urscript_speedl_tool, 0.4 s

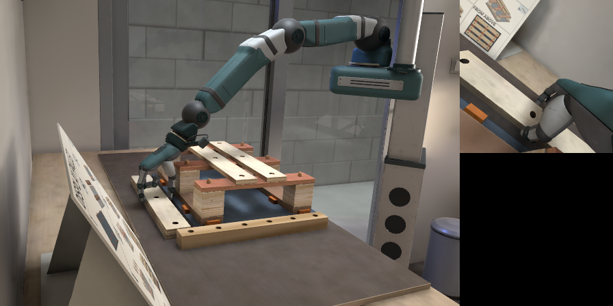R -171 376 1031, 4 100 -9, -92 0 -40, 33, tips 15 13 124, 16 78 125, 7 44 72. Base. Camera 414, 1 24 97, 100 -5 0

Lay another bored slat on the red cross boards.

speedl(in_tool([0.012, -0.001, -0.130, 0.00, 0.00, 0.00]), a=5)
rq_move(208)
set_thumb([0.000, 0.006, 0.001])
set_index([0.000, -0.007, -0.001])
set_middle([0.000, 0.000, -0.011])
set_base([0.000, 0.000, 0.000])
